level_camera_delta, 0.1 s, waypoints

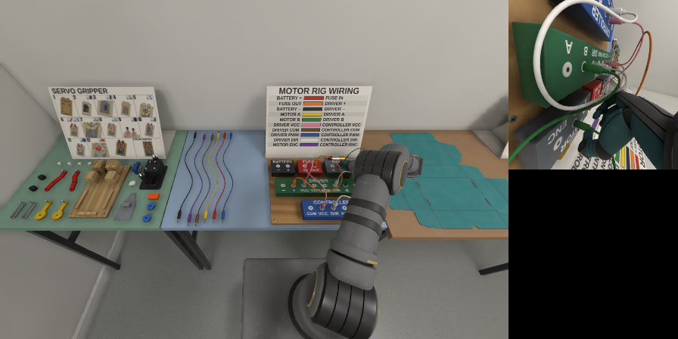R 363 631 528, -13 62 77, -99 1 -16, 12, tips 14 22 91, 14 57 92, 5 36 61. Base. Head 0 52. Camera 703, 0 79 62, 100 0 0

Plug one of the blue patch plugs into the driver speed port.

R436427460478502498499t500500500i500501500m500500501 B500499500 E499500
